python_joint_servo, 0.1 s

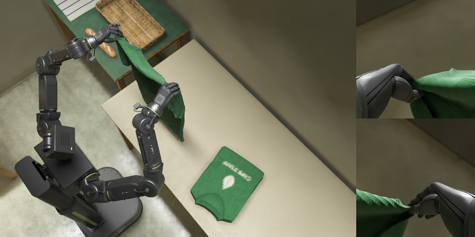R joints 122 38 -60 81 52 -59 36, 582 -186 729, 87 16 -47, 46 9 88, 0, tips 12 36 106, 22 42 105, 2 42 107, -11 38 103, -23 40 92. L joints 129 45 -76 87 62 -54 55, 576 177 691, 79 -32 -53, -57 -5 -82, 0, tips 14 -32 104, 17 -42 105, 5 -40 106, -11 -38 102, -23 -75 92. Torso joints 689. Base. Camera 181 -775 2030, 23 33 -92, 77 -64 -4
right.servo_j([2.126, 0.671, -1.043, 1.416, 0.914, -1.038, 0.628])
right.gripper.move(0.000)
right.move_thumb(0.012, 0.036, 0.106)
right.move_index(0.022, 0.042, 0.105)
right.move_middle(0.002, 0.042, 0.107)
right.move_ring(-0.011, 0.038, 0.103)
right.move_little(-0.023, 0.040, 0.092)
left.servo_j([2.258, 0.789, -1.328, 1.524, 1.089, -0.942, 0.952])
left.gripper.move(0.000)
left.move_thumb(0.014, -0.032, 0.104)
left.move_index(0.017, -0.042, 0.105)
left.move_middle(0.005, -0.040, 0.106)
left.move_ring(-0.011, -0.038, 0.102)
left.move_little(-0.023, -0.075, 0.092)
torso.move(0.689)
base.move(0.000, 0.000, 0.000)

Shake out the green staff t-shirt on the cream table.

right.servo_j([2.117, 0.691, -1.031, 1.429, 0.955, -1.032, 0.603])
right.move_thumb(0.015, 0.060, 0.096)
right.move_index(0.016, 0.029, 0.100)
right.move_middle(0.004, 0.033, 0.102)
right.move_ring(-0.010, 0.039, 0.103)
right.move_little(-0.023, 0.041, 0.092)
left.servo_j([2.279, 0.771, -1.324, 1.464, 1.122, -0.911, 0.821])
left.move_thumb(0.015, -0.049, 0.097)
left.move_index(0.016, -0.032, 0.101)
left.move_middle(0.004, -0.033, 0.102)
left.move_little(-0.023, -0.074, 0.092)
